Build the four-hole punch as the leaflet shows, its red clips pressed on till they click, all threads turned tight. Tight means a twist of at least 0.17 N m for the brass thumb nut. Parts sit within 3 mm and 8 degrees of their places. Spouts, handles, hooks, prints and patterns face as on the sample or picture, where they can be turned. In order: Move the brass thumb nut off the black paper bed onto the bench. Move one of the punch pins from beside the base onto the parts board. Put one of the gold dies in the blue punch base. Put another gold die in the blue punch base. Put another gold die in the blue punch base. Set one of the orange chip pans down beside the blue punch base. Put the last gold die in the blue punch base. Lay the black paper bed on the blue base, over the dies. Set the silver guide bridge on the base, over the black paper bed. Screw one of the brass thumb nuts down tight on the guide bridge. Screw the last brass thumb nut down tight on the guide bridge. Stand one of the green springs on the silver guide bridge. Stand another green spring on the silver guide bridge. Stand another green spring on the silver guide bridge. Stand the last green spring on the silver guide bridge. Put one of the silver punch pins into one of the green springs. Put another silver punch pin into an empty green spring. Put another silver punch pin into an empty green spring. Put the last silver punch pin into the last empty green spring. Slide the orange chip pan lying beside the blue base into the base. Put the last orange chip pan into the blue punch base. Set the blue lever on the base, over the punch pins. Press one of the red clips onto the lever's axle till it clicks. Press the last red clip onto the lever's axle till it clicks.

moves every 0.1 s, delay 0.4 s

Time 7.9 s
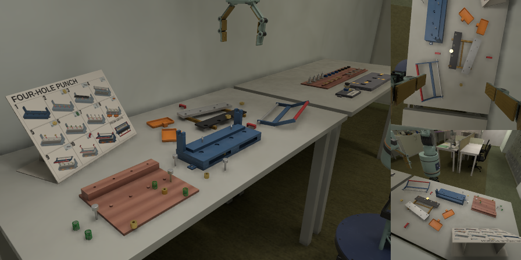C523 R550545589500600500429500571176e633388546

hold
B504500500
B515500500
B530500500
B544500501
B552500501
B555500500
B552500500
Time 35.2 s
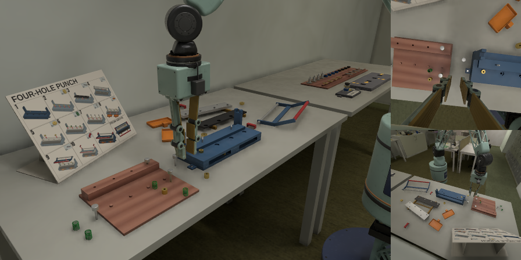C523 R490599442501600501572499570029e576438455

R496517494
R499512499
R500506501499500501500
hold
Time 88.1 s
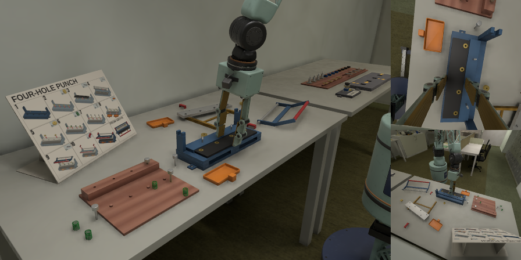C523 R529607490489599511430485570062e595420480

R496477520499502499500
R493477537498503498500
R491485552498504498500
R489495562498504498500
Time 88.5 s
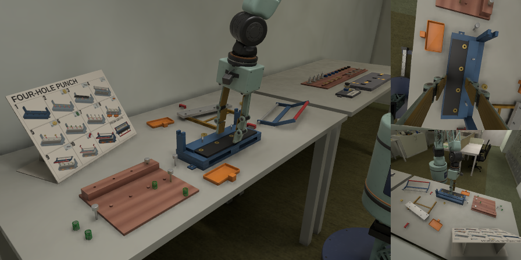C523 R529602491489599511430484570062e600417480

R488503566498504498500
R488504567499504499500
R488505567499504499500
R488505566500504499500
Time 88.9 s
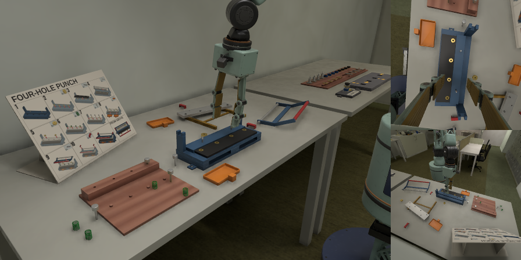C523 R526594508491599508433488573074e602416493

R489506567500505498500
R489506566500505499500
R488506567500504499500
R489506566501504499500
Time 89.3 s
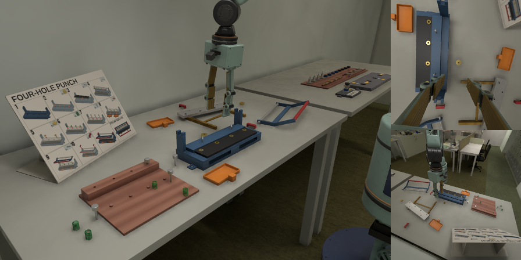C523 R521596535495600503437494577074e597422510

R489507564501504499500
R490508558501504499500
R492510544501503499500
R495512529
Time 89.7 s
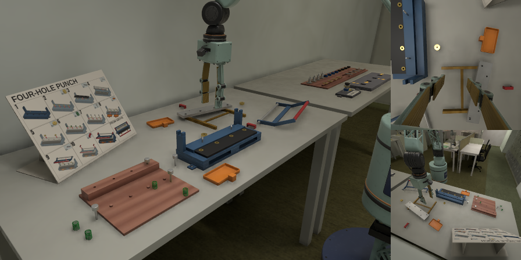C523 R517597563498600500442499581074e593431528

R497512514502501500500
R499511504
hold
R500502499
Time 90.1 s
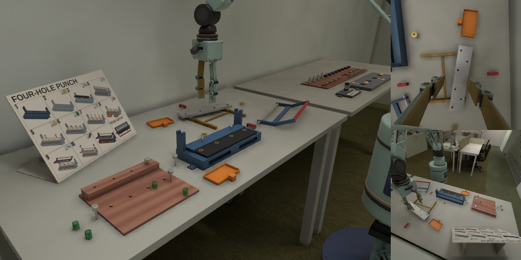C523 R513601585500600498446502584074e589441540

hold
hold
hold
R500505500
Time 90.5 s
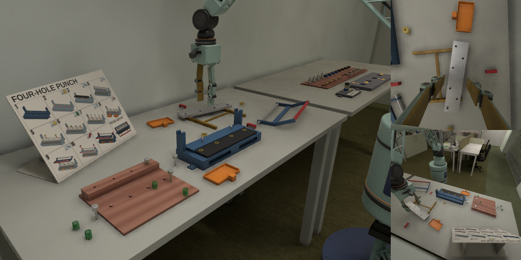C523 R513604587500600499446501584074e588442541

R500510500
R500515500
R500517500
R500516500
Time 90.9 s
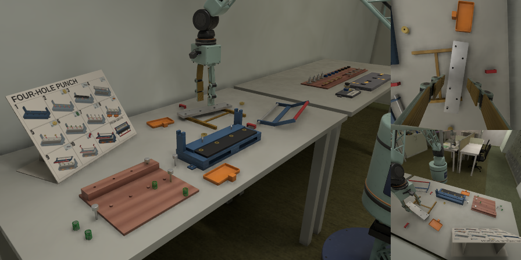C523 R513605587500600500446500584074e587442541

R500512500
R500506500
hold
hold
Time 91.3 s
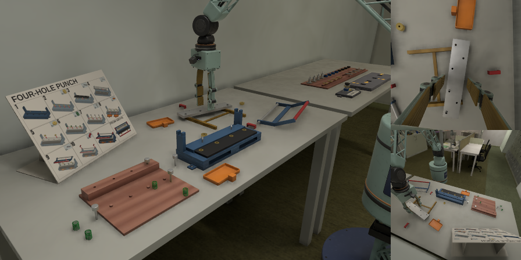C523 R512612587500600500446501584074e585446542

R501499500500500500473
hold
R500500500
hold
hold
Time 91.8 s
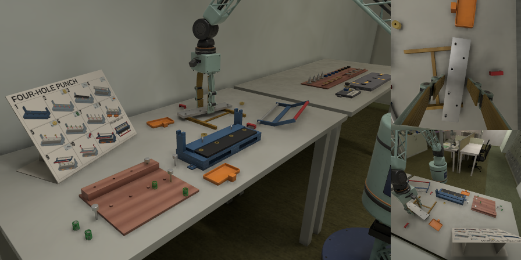C523 R513613587500600500446500584074e584447543

hold
hold
hold
hold
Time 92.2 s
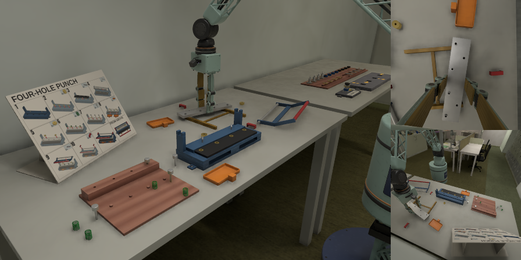C523 R513613587500600500446500584056e584447543

hold
R500495500
R500489500
R500484498
R500483494500499500500
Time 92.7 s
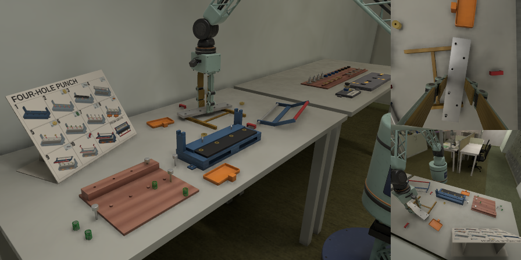C523 R513613587500600500446500584055e584447543

R502478481500498500500
R504474467500497500500
R506473453501496500500
R507477444500496499500
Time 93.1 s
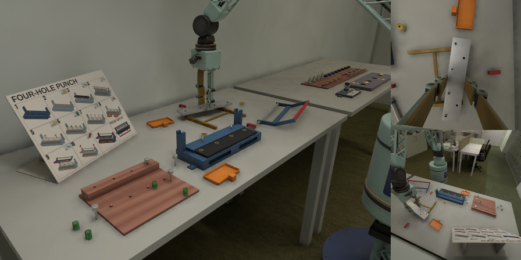C523 R513608586500600500445500584055e586444541

R507480440499496499500
R507481440498496499500
R507481440498496499500
R507481440498496499500
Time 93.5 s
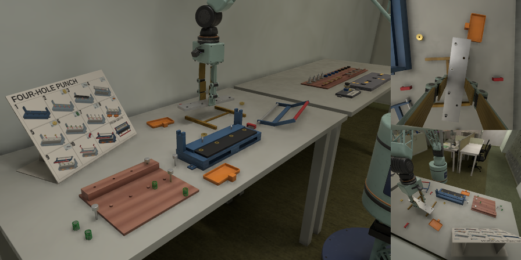C523 R515599568499600502442498581055e591433528

R507481440498496499500
R507481440498496499500
R507481440498496499500
R507483440498495499500
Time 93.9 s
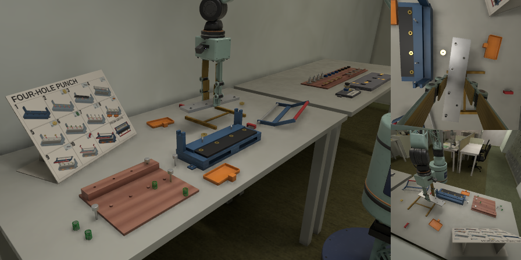C523 R518591543499600502437498578055e597423512

R507489441498495499500
R506498444498496499500
R505515456498497499500
R503528470498497499500
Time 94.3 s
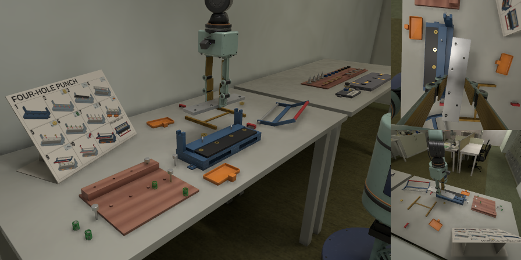C523 R521584517499600502432498573055e603416497

R501531484
R500523494498499500500
R500516500
R500511501499499500500
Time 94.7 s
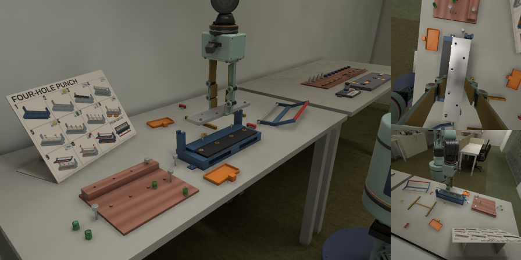C523 R523589498500600502428499570055e601416487

hold
R500501500
hold
hold
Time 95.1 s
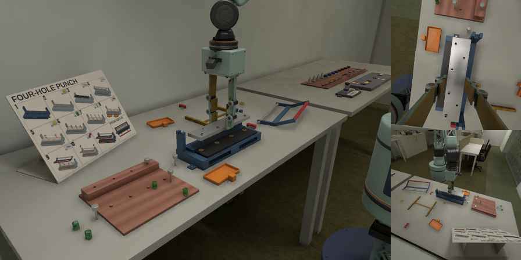C523 R523597496500600500427500569055e595420488

hold
hold
hold
R500500500500501500500
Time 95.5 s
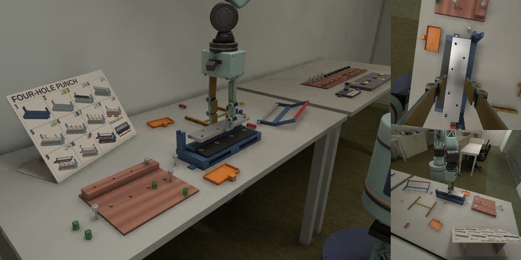C523 R523598496500600500427500568055e595420488

R499502500500502500500
R499504500500503500500
R500504500
R500504500
R500503500
R500504500
R500504500
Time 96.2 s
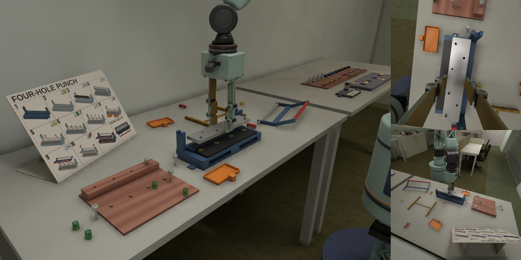C523 R522600496500600500429500571055e594421488

R500504500
R500504500
R500504500
R500505500
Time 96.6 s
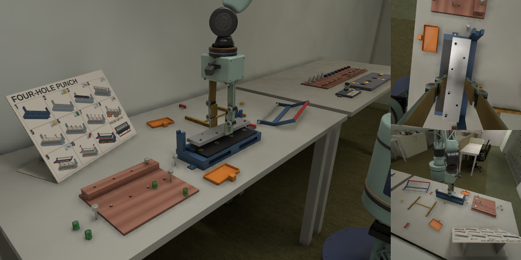C523 R522602496500600500429500571055e592422488

R501504500
R500504500
R500502500
R500501500
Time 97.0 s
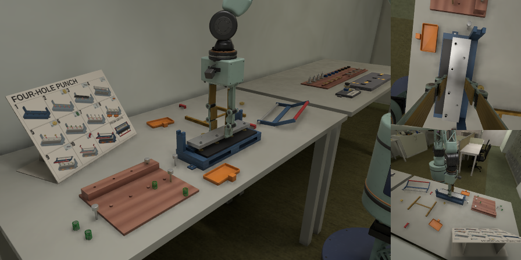C523 R522604496500600500429500571055e590424489

hold
hold
R500499500
hold
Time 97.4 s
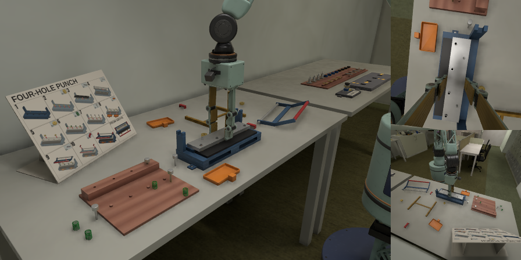C523 R523606496500600500429500571055e589424489

hold
hold
R500500500500500500510
R500500500500500500509
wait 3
R500496500
R500491500
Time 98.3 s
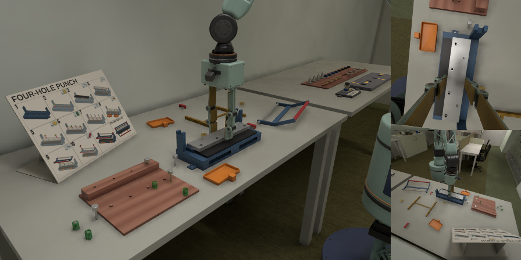C523 R523606496500600500429500571064e590424489

R500486500500499500500
R500484500500498500474
R501474503500495500500
R502461507500493500500
R505453516500491500500
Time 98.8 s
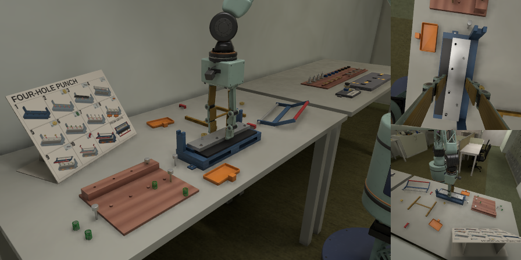C523 R523603496500600500429500571065e592422488

R508457527500490499500
R512473541500490499500
R515491553500490499500
R517506559500490499500
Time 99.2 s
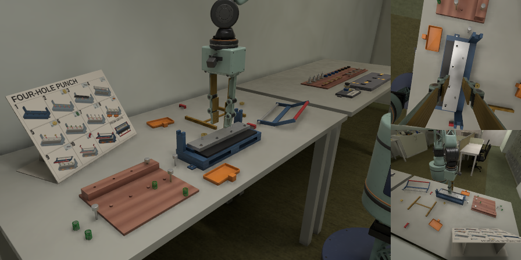C523 R523590498499600500424499565039e603415489

R518512560501489499500
R518515560501489499500
R518516561502489499500
R518516561502489500500
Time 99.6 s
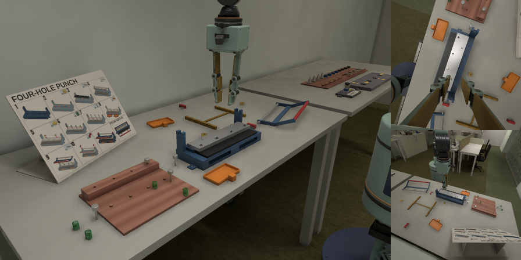C523 R529581517499600499415500552039e610412499

R518516560502489500500
R518515561502490500500
R517516560503490499500
R518516561503489499500
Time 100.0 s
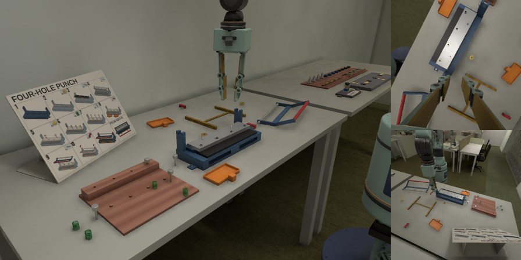C523 R536586542500600498407500537039e610415514

R518516560502489500500
R519515561502489500500
R518516561503489500500
R517516561503489500500
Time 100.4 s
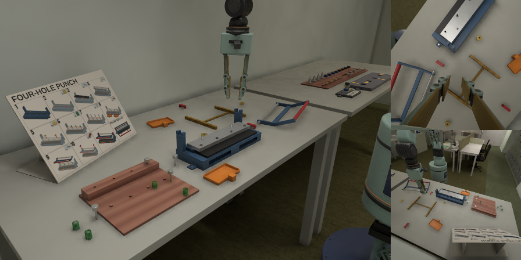C523 R544593567500600498403500523039e610420529

R518516560502489500500
R517517557502490500500
R516518553503491500500
R512517540503493499500
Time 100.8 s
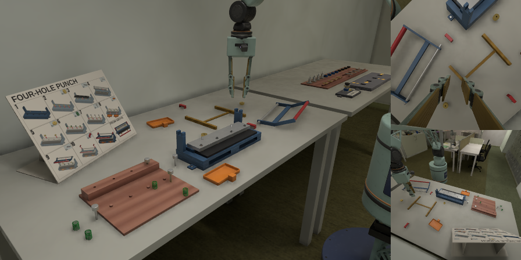C523 R552599592499600498400500506039e612427545

R508515526502495499500
R503513513502497500500
R502512504
R500507500
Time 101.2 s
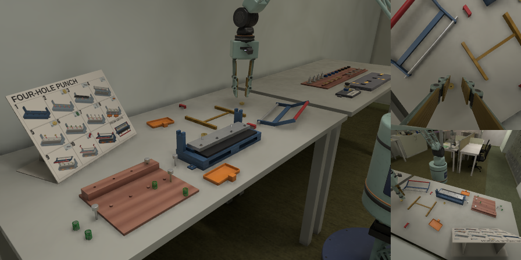C523 R559605615499600498400499492039e613435560

R500503500
hold
hold
R500503499
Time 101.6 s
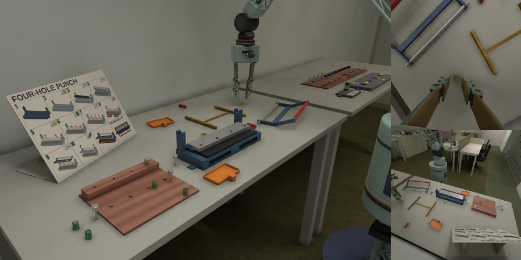C523 R560610620500600499401499488039e612438563

R500507499500502500500
R500511500
R500512500
R500510500501501500500
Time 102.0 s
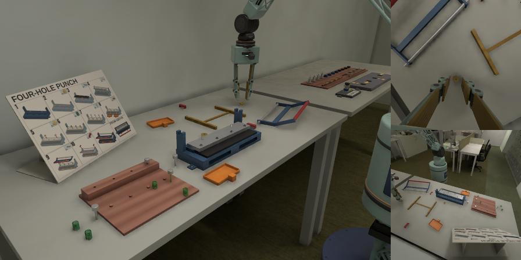C523 R560611620500600500401500488039e612438563

R500508500501500500481
R500504500500499500500
R500502500500498500500
R500500500500498500500
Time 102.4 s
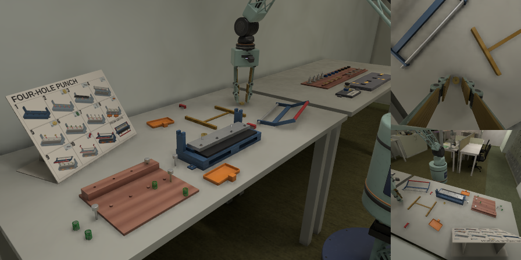C523 R560615620500600500401500490039e610440564

hold
hold
hold
hold
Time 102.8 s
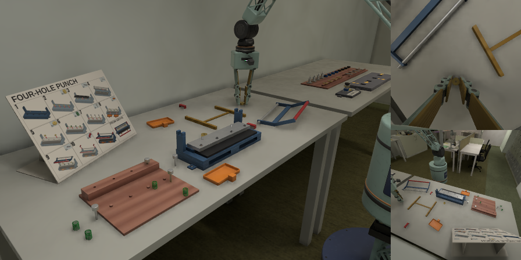C523 R560617620500600500401500488024e610441565

hold
R500495500
R500489500
R500484499500499500500
R499482496500498500500
R497475486500496500500
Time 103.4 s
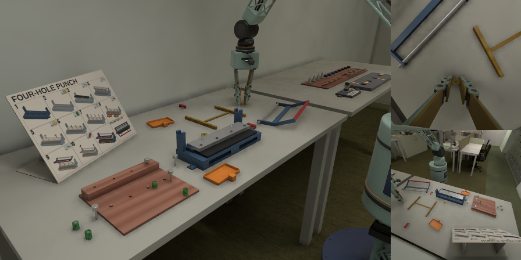C523 R560616620500600500401500488023e610440565

R493469473500495499500
R490472457500494499500
R487479445499493499500
R486484439499492499500
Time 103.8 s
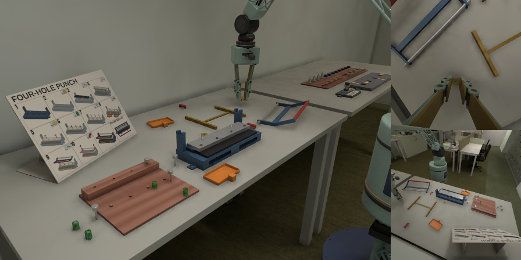C523 R559608618499600500401499485023e613435560

R485487438498492499500
R485489438498492500500
R485489439497492500500
R486489438497492500500
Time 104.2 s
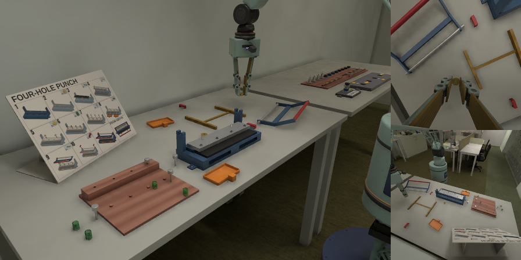C523 R554598597500600502403501475023e613425544

R486489438497492500500
R485489438498492500500
R485489438498493500500
R485489438497493500500
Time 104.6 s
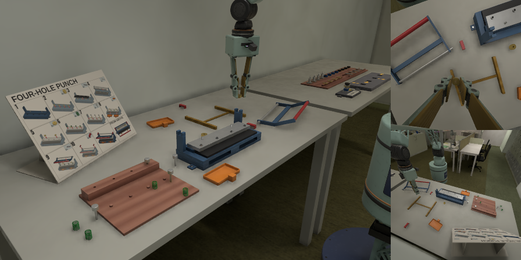C523 R548593571500600502407501464023e612419528

R486489437497492500500
R485492437497492500500
R485496439498492500500
R487507447498493500500
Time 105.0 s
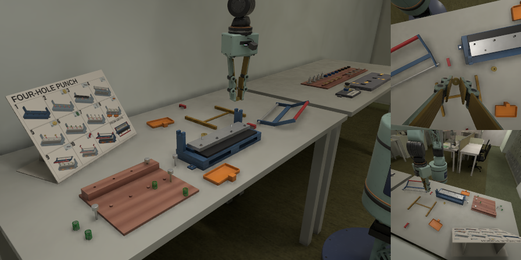C523 R542588545500600502411501454023e611414512

R489518457497494500500
R493525474497495501500
R497523488497497501500
R499518497498498501500
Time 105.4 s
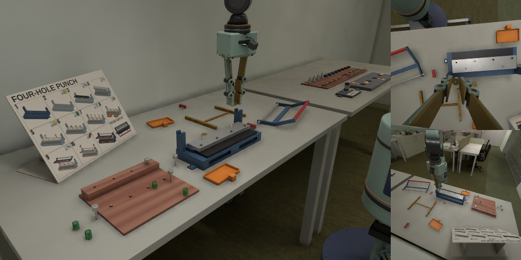C523 R536587520501600503417502444023e609413498

R500512500
R500506501
hold
hold
